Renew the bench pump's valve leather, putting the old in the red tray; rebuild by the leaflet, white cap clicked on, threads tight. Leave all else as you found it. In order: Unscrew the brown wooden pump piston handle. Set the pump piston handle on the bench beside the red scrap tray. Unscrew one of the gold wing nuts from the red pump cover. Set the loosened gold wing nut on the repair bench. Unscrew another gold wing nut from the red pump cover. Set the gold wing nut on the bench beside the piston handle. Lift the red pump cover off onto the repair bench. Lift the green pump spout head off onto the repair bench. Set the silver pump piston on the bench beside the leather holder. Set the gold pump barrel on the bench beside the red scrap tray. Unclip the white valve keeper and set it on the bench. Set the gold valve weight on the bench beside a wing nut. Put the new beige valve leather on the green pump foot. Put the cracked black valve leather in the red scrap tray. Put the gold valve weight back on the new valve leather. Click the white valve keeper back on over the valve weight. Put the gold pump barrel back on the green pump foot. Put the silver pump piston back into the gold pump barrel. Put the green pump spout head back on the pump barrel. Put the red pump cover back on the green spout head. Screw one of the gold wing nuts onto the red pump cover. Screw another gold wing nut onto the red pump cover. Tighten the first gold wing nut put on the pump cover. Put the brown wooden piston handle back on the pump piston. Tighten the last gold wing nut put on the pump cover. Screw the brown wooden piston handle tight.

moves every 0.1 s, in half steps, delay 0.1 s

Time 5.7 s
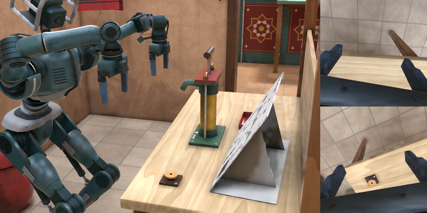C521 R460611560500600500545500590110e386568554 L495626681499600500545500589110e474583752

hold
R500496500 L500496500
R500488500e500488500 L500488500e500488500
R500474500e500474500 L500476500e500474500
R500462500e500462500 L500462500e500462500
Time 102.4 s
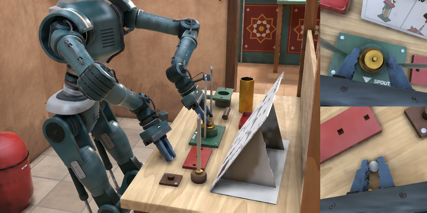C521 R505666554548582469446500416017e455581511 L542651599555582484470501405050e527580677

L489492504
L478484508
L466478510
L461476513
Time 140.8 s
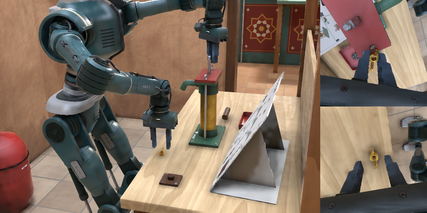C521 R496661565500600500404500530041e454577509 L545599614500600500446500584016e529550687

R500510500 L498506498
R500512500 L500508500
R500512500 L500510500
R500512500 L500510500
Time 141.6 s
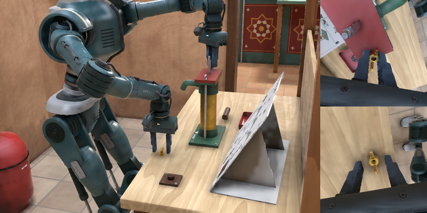C521 R496666565500600500404500530041e454579510 L545602613500600500446500584016e529552687

R500512500 L500510500
R500508500 L500506500
hold
hold
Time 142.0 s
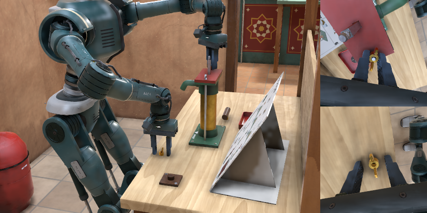C521 R496668565500600500404500530041e455580511 L545604613499600500446500584016e529552687

R500500500500500500467 L500502500500498500524
hold
hold
hold
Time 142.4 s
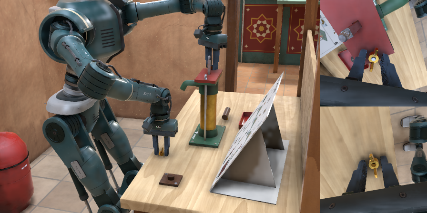C521 R496668565500600500404500530022e455580511 L545604613499600500446500584032e529552687

hold
hold
hold
L482494501
L457488500500500498500e497482504
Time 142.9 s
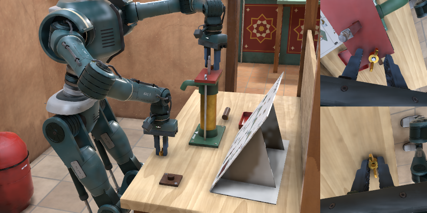C521 R496668565500600500404500530016e455580511 L545604613499600500445500584040e529552687

L449488511
L460494529500498500500
L488498544
L513500551
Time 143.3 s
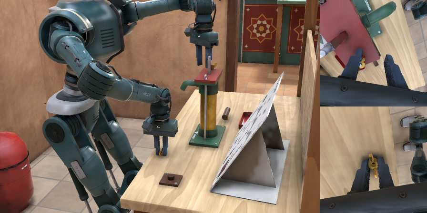C521 R496668565500600501405500530016e455580511 L536602617500600500445501584041e528550693

L537500542502498500500
L552502526502496500500
L553502500
L540502473
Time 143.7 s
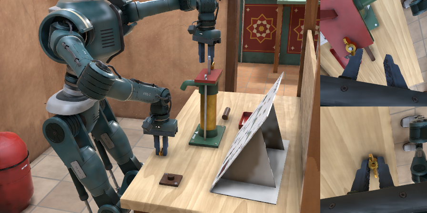C521 R496668565500600500405500530016e455580511 L543602624500600500444500583040e528551696

L512500456500498500500
L487500451
L461500458500498498500
L446500474500498498500
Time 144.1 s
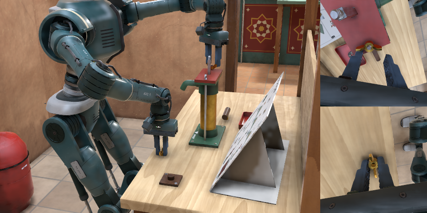C521 R496668565500600500404500530016e455580511 L546602617500600500443499582040e529551690

L447500498e499490508
L458500527498498502500
L488500544
L515502550500498502500
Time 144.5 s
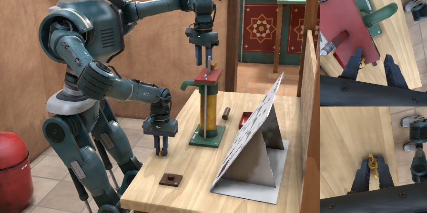C521 R496668565500600501405500530016e455580511 L536602617501600500441501581041e529550693

L539502542
L552502526502496500500
L553500502
L540500473
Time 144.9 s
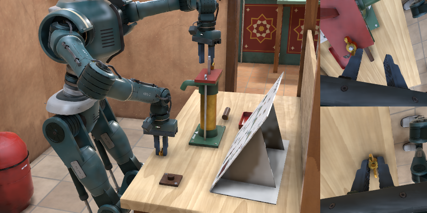C521 R496668565500600500404500530016e455580511 L542602623500600500441500580040e528551697

L511500453
L483502448500498498500
L461502460e500492469
L448500476498498500500e498490487
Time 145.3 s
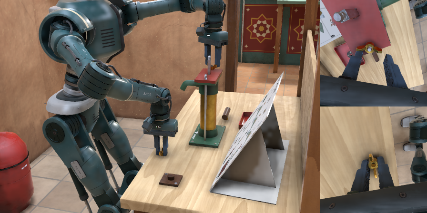C521 R496668565500600500404500530016e455580511 L544602615500600501439500579040e529551688

L449500503
L460500527500498500500
L490500545
L517500552502498502500
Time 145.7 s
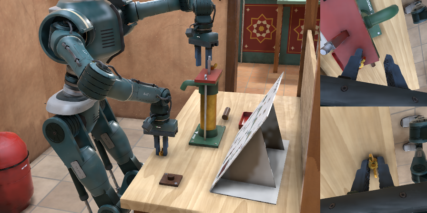C521 R496668565500600501405500530016e455580511 L535603616501600500438501579041e528550692

L541500542500496502500
L552502524
L551502497
L538502471502498498500
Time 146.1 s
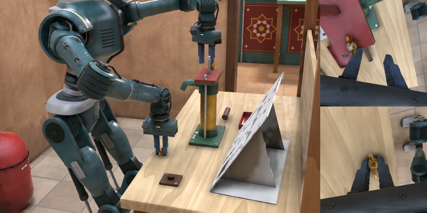C521 R496668565500600500404500530016e455580511 L542603623500600499437500578040e528551697

L512500456
L483500448500496498500
L459500460e499490471
L448500476
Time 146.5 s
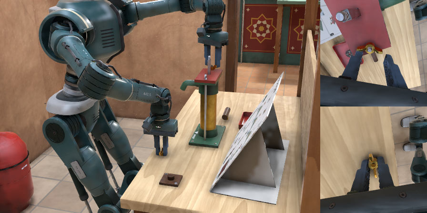C521 R496668565500600500404500530016e455580511 L545603616500600501436499577040e529552689

L451500503
L462500527500498500500
L490500545
L519500552500498502500
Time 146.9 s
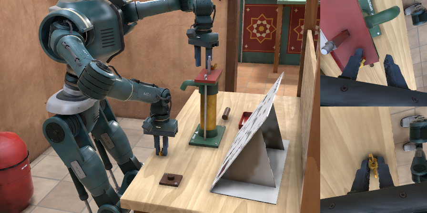C521 R496668565500600501404500530016e455580511 L536603615501600500435500576041e529550690

L541500542
L552502524502496500500
L550502495
L536502470
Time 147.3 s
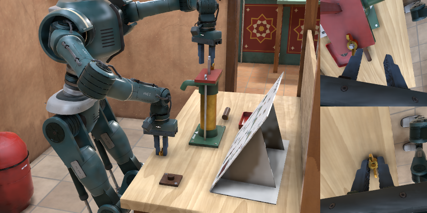C521 R496668565500600500404500530016e455580511 L543603623500600500434500575040e528552695

L510500455500498498500
L481500448498496498500e500492455
L459500460e499492473
L451500479498498500500e499494494
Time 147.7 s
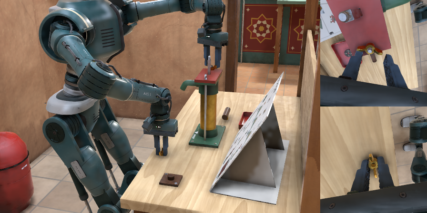C521 R496668565500600500404500530016e455580511 L545603616500600501433500574040e529551689

L481500494e500498500
L530502502
L544502502
hold
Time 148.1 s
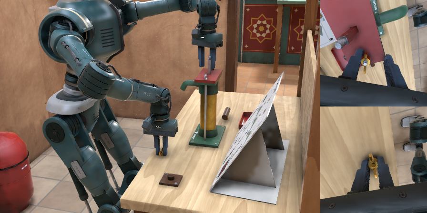C521 R496668565500600500405500530016e455580511 L542603613501600500432500573040e529551687

hold
L498500500
L500500500500500500478
hold
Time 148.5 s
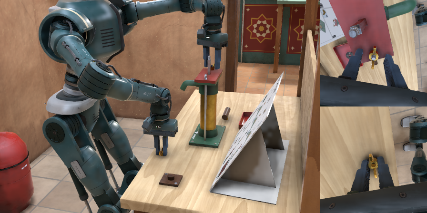C521 R496668565500600500404500530016e455580511 L545603613500600500432500573040e529551687

hold
L500500500
L500500500500502500500
L500500500500530500500
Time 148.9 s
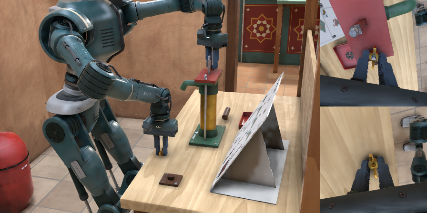C521 R496668565500600500404500530016e455580511 L545603613500600500432500573018e529551687

L500500500502570500500
L500502500502598500500
L500502498500604500500e500504498
L500500500500606500500
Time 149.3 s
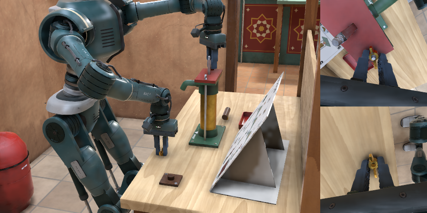C521 R496668565500600500404500530016e455580511 L545603613500600500467500595018e529553686

L500500500500608500500
L500500500500608500500
L500500500500606500500e500500500
L500500500502606498500
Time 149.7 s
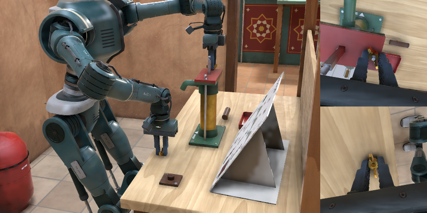C521 R496668565500600500404500530016e455580511 L545603613500600500542500591019e529554687

L500500500502604498500
L500500502500606500500
L500500502500606500500
L500500502502606500500e500500500
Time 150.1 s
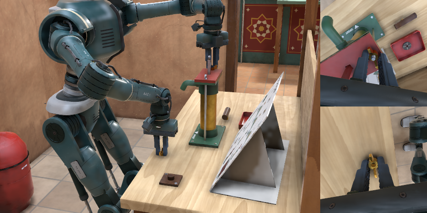C521 R496668565500600500404500530016e455580511 L545603613500600500593500537019e529555686

L502500502502606500500
L502500502502606500500
L502500502502606498500
L502500502500608498500
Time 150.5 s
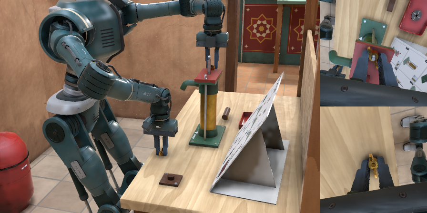C521 R496668565500600500405500530016e455580511 L545603613500600500589500454019e529556686

L502500502500606500500e500498502
L502498502502606500500
L502498502502606498500
L502498502500600498500
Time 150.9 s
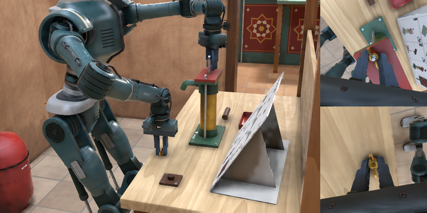C521 R496668565500600500404500530016e455580511 L544603613500600500543500410020e529556686

L502498500500588500500
L502498500500574500500
L502500500500558498500e500496502
L502500500500540498500
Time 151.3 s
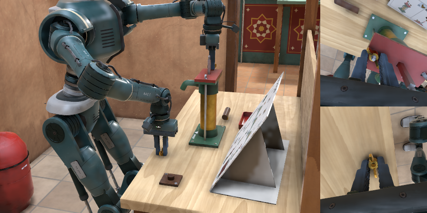C521 R496668565500600500404500530016e455580511 L545603613500600500482500402022e530558686

L502500500500526500500
L502500500500516500500
L502500500500514500500
L502500500500514500500
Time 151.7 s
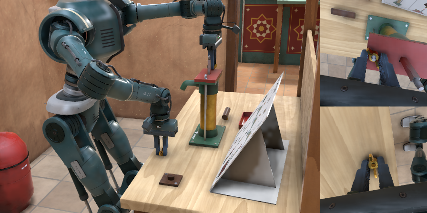C521 R496668565500600500405500530016e455580511 L545603613500600500465500406022e530557686

L502500500500512500500
L502500500500510500500
hold
hold
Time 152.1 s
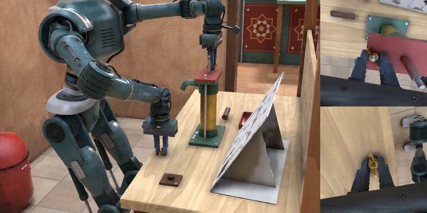C521 R496668565500600500404500530016e455580511 L545603613500600500460500408022e530558686

R500484500 L502482500500506500522
R500464500500498500500 L502462500500504500500
R502430500500490500500 L502430502500490500500
R504404503500480502500 L503412507500476500500
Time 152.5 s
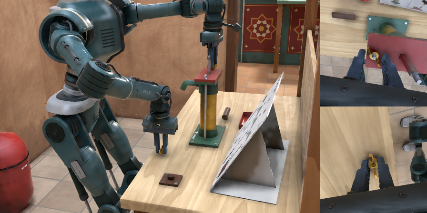C521 R496664565500600500404500529016e454579510 L545600613500600500459500409036e529556686

R509382506500468502500 L509416516500470500500e493454505
R515370509500460500500 L517440528500468500500e491452517
R522368512500452500500e512434502 L529490542500462500500e493470535
R529372518498448502500 L537536550500454500500e500504545
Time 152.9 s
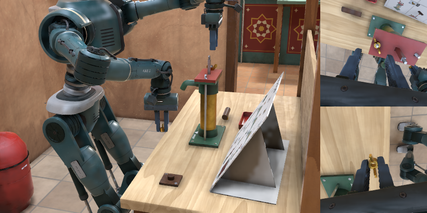C521 R498641566500600501400500509016e453568508 L547584616500600500477500403044e528547687

R542374526498446502500 L542580557500438500500e505532552
R555382533500446500500 L544608559500426500500e505548552
R570396540500446500500 L539622554500418500500e501554549
R583410546500448500500 L534624549500416500500e501564539
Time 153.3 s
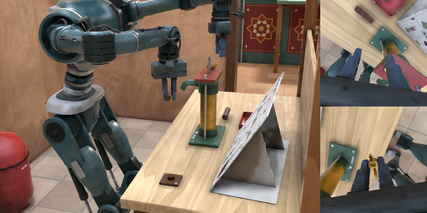C521 R506615571500600500404500471016e460555512 L555598628500600500520500402044e528551697

R596424555500452500500 L531630542500416500500
R597440557500458500500 L528630536500420500500
R588460551500466500500 L521634528500424498500
R573480542500476498500 L514630521498432498500
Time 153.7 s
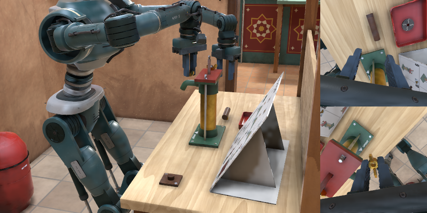C521 R527598583498600500422499438016e478548530 L562628637499600500576501435044e528568704

R548502525500486498500 L510616514498446498500e497550495
R524516511500494498500 L506598509500460500500e496540491
R510516502500498498500 L502570502500476500500
L500544502500486500500
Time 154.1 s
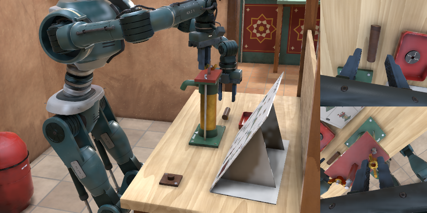C521 R535597588499600500428499431016e482549535 L564649640500600500593500464044e527576703

L500518500
hold
hold
hold
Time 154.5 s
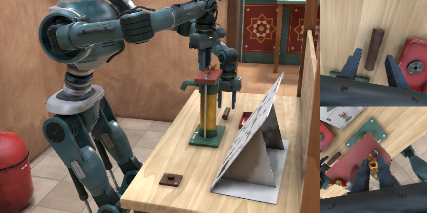C521 R536598588499600500428500431016e483549535 L564655640500600500595500470044e527579702

R500500498 L500500500
R499502494 L500504500
R500504490 L500508500
R502506488 L500510500
R502506488 L500508500
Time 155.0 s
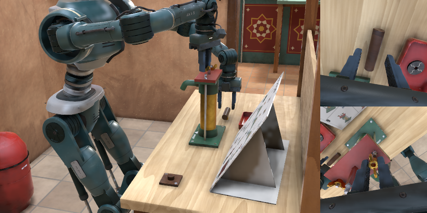C521 R536599587499600500428500431016e482549534 L564656640500600500595500470044e527579702

R501504492 L500510500
R501504496 L500510500
R500506498 L500512500
R500506500 L500512500
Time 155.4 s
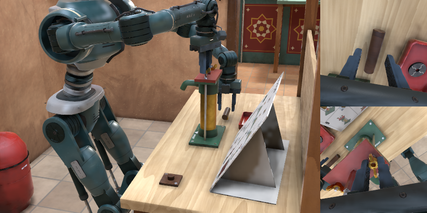C521 R536600585499600500428500431016e482550534 L564658640500600500595500470044e527581701

R500506500 L498514500
R500506500 L500512500
R500506500 L500512500
R500508500 L500512500
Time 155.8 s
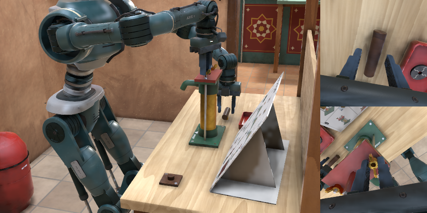C521 R536601585500600500428500430016e482551533 L564661640500600500595500470044e526582701

R500506500 L500512500
R500506500 L500512500
R500506500 L500512500
R500508500 L500512500
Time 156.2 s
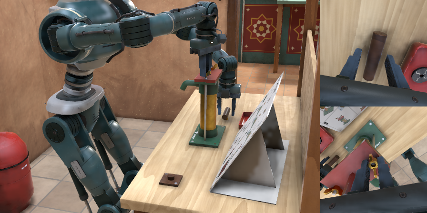C521 R536603585499600500428500431016e482551533 L564663640500600500595500470044e526583700

R500506500 L500512500
R500506500 L500512500
R500504500 L500508500
hold
